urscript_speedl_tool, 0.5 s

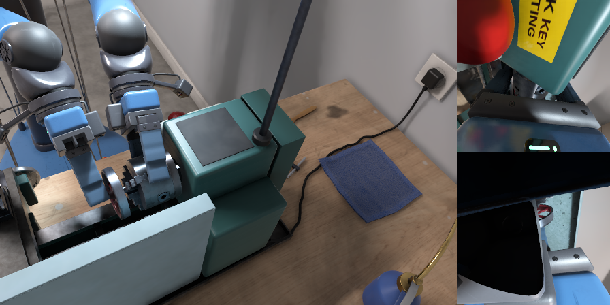R -123 482 285, 46 58 -67, 29 -81 -50, 9. L -51 483 329, 29 56 -77, 29 -82 -49, 81. Camera 682, 11 78 62, 99 -14 0

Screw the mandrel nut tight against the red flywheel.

speedl(in_tool([-0.001, 0.004, -0.001, 0.79, 0.18, 0.08]), a=5) # right
rq_move(255) # right
speedl(in_tool([0.000, 0.000, 0.000, 0.00, 0.00, 0.00]), a=5) # left
rq_move(60) # left
